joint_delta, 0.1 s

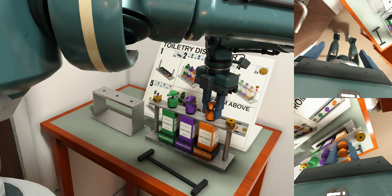R joints 55 78 -71 107 -101 77 77, 387 -408 912, 0 0 -100, -75 -66 0, 32. L joints 167 9 -138 129 -20 49 -126, 279 73 1137, 0 0 -100, 0 -100 0, 110. Torso joints 455. Base. Camera -291 -303 1257, 90 10 -42, 12 -99 1

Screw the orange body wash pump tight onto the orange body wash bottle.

R510503488498507497640494 B500500500
